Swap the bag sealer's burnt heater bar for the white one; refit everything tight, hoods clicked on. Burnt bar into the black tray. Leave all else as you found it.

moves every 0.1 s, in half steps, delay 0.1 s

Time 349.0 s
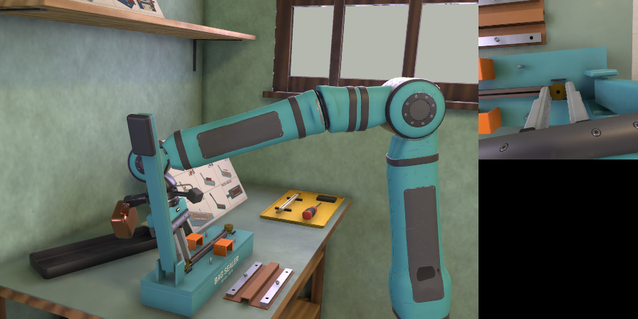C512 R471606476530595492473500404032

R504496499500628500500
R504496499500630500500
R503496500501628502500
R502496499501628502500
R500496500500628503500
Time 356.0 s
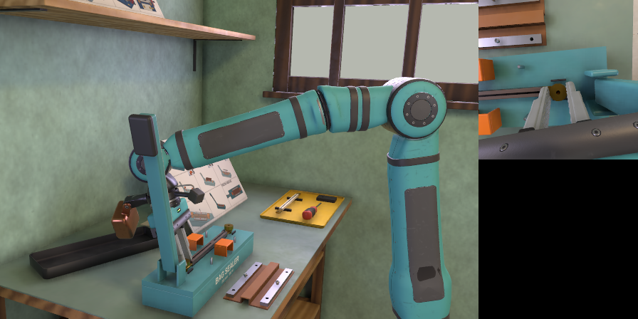C512 R472607475530595492473500404032

R503496500500628500500
R503496500500628500500
R502496499500628503500
R502496499500628503500
R503496500501628502500
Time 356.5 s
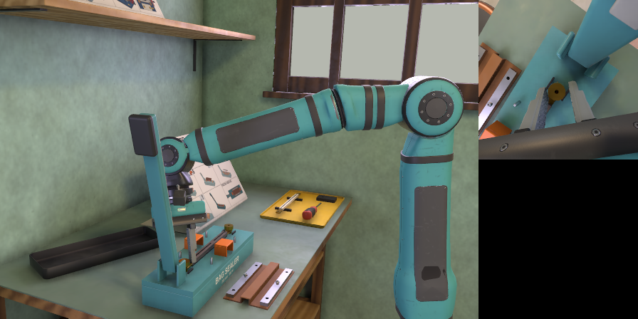C512 R471607475511595471406501467031

R501496502500626500500
R501498502500622500500
R501498502498618501500
R503498500500612503500
R503498500500588503500
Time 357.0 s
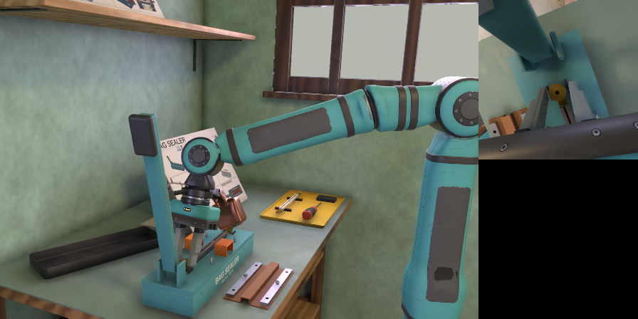C512 R471607475483595475418500558031

R502496499501552502500
R500496500500520500500
hold
hold
hold
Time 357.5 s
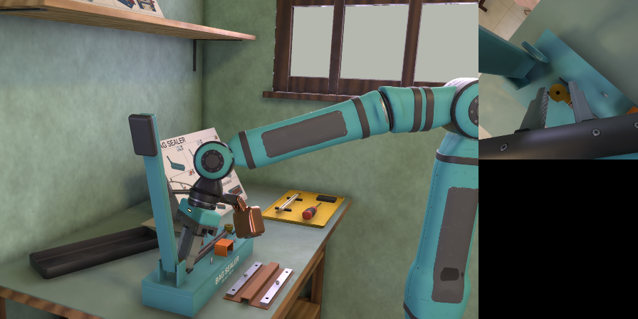C512 R471607475474595484448500585031

R504498499500464500469
R504498499500428500500
R504498499500396500500
R504498499500384500500
R503498500500378500500
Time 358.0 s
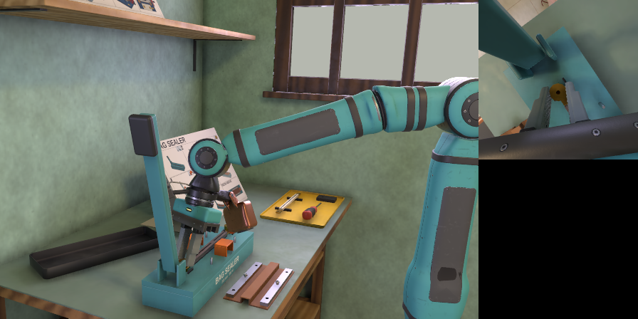C512 R472607475481595476422500563022

R503498500501374502500
R503498500501372502500
R501498502501372502500
R501498502500372503500
R501498502500372503500
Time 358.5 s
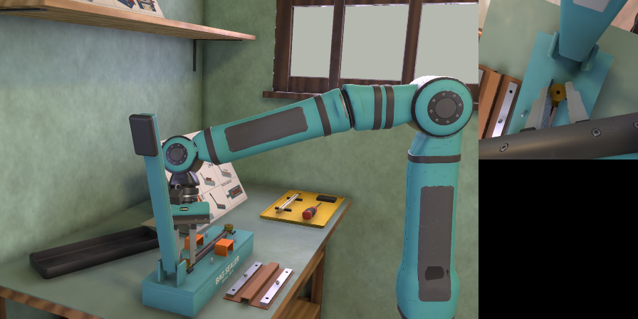C512 R472606475510595471404501473022

R501500502500372503500
R500500500498372501500
R498498501498396501500
R498498501498438501500
hold
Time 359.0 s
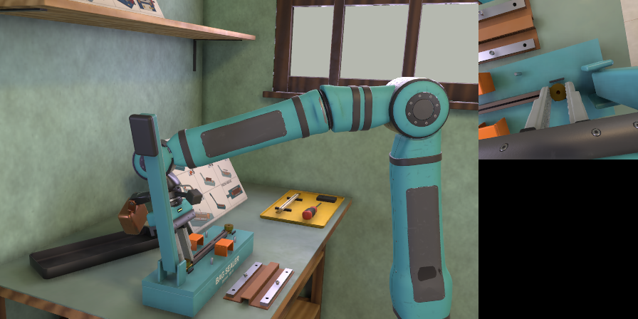C512 R472606475530595491467501406022

R498500501500494503500
hold
hold
hold
R498500501500544503510
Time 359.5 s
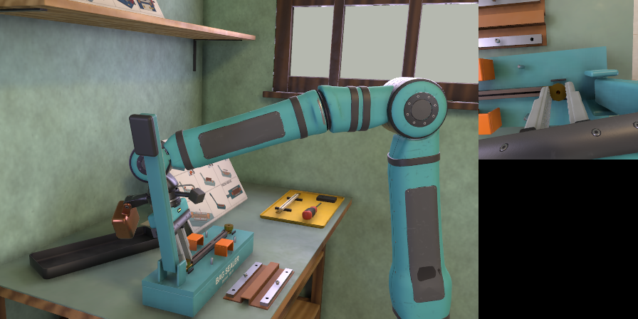C512 R472606475531595493477501403022

R497500500500588503509
R500500500501622502500
R503496498501628502500
R504496499501628502500
R502496499500628503500
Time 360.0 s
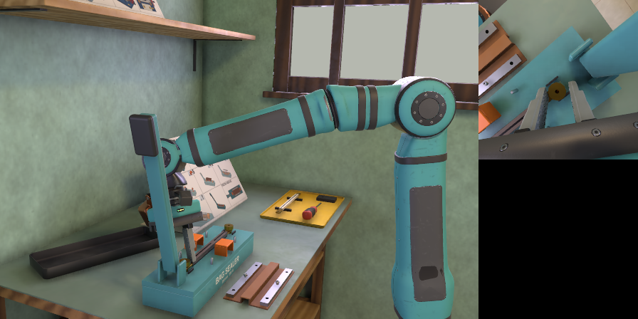C512 R472607475519595476419501441031

R503496500498628501500
R502496499498628501500
R501496502500626500500
R501498502501622502500
R501498502501616502500
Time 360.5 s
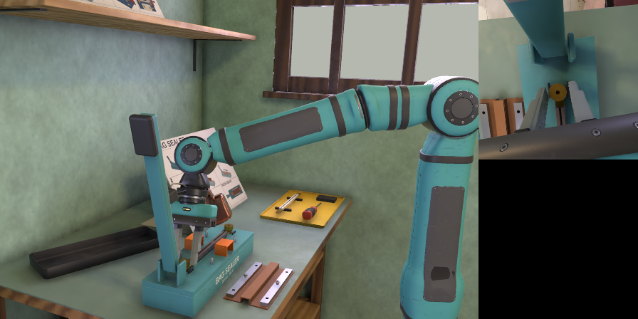C512 R472607475490595471406500534031

R503496500501612502500
R502496499500590500500
R502498499498554501500
hold
R501498502
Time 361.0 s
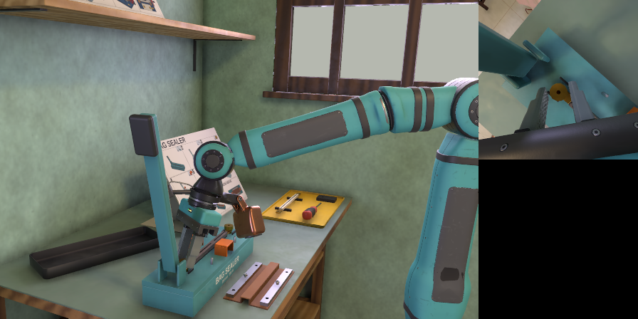C512 R472607475474595484448500585031

hold
hold
R504498499502462499469
R504496499502426499500
R503498500502396499500
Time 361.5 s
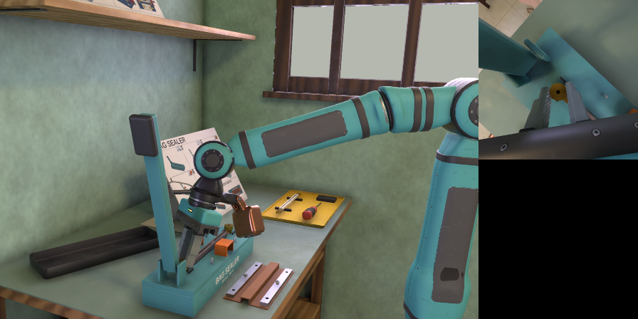C512 R472607475476595482439500579023

R503498500500386500500
R503498500500378500500
R503498500500374500500
R503498500501372502500
R503498500500372503500
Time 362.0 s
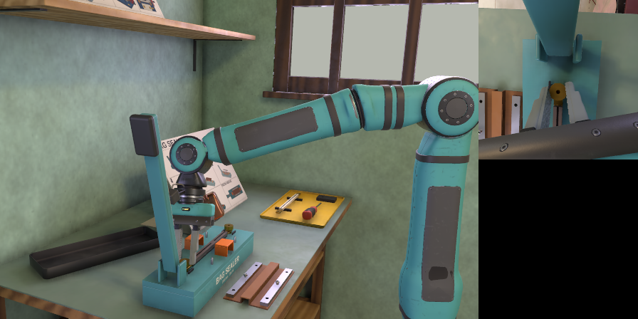C512 R472607475501595470400501502022

R502498499500372503500
R500498500498372501500
R500498500498372501500
R500498500498372501500
R500498500498396501500
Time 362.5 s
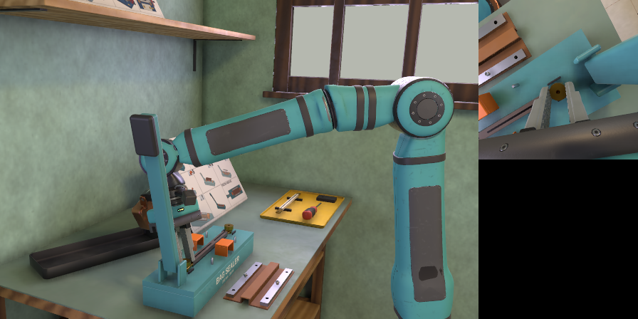C512 R472606475526595484443501418022

R500498500498438501500
R500498500498476501500
hold
hold
hold
R500498500500544503510
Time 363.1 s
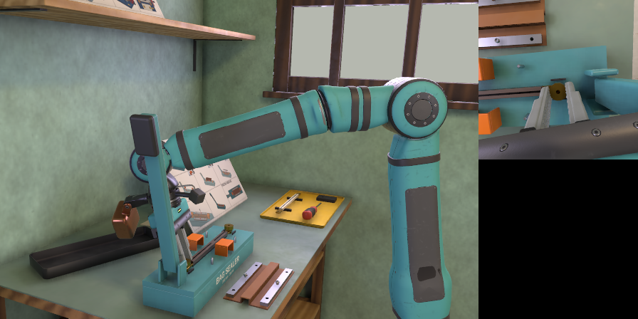C512 R472606475531595493477501403022

R500498500500586503509
R500498500501622502500
R503496500500628500500
R503496500500628500500
R502496499498628501500
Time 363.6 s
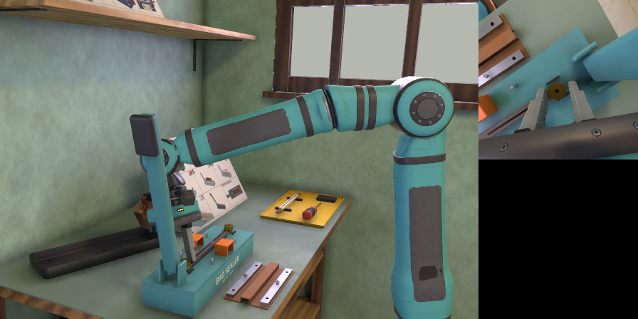C512 R472607475521595478426501433031

R502498499501628502500
R502498499501628502500
R501496502501626502500
R501498502498624501500
R503498500498618501500
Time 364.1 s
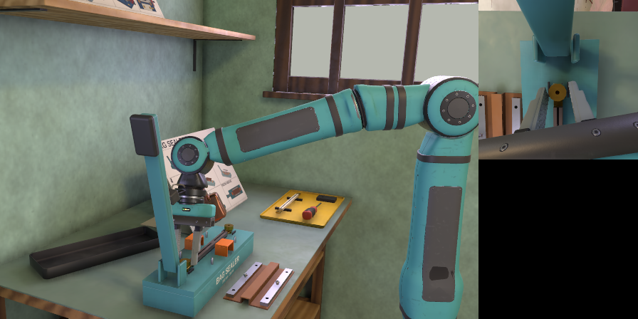C512 R472607475493595471403500524031

R503498500500612500500
R503496500501588502500
R501496502501552502500
hold
hold
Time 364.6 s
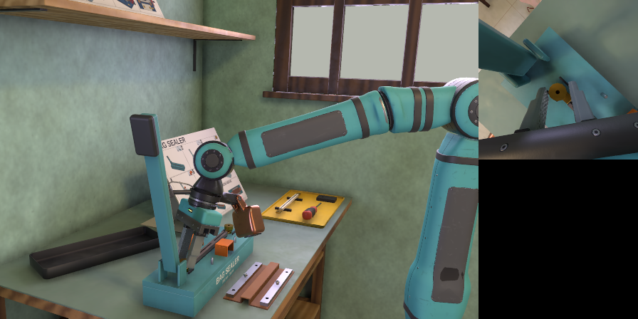C512 R472607475474595484446500584031

R502498499
hold
R503498498500480500469
R503498498500446500500
R503498498500412500500
